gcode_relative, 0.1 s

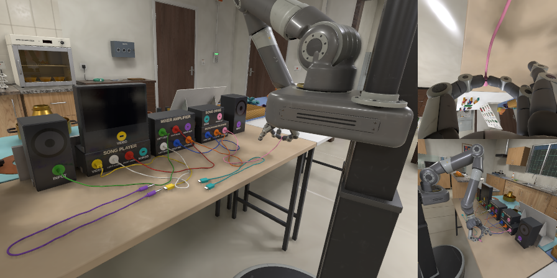R 236 -416 79, 11 -50 -86, 99 5 10, 4, tips 0 -18 158, 30 94 177, 0 9 161, -30 93 177. Base. Camera -7 718 437, 47 -82 -32, -86 -51 4

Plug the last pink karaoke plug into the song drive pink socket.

G91 G1 X7.4 Y1.2 Z12.8 A0.5 B-1.8 C3.1 S0.0
M100 (thumb) 0.0 1.5 -0.3
M100 (index) 0.0 1.1 -1.1
M100 (middle) 0.0 -1.3 -0.4
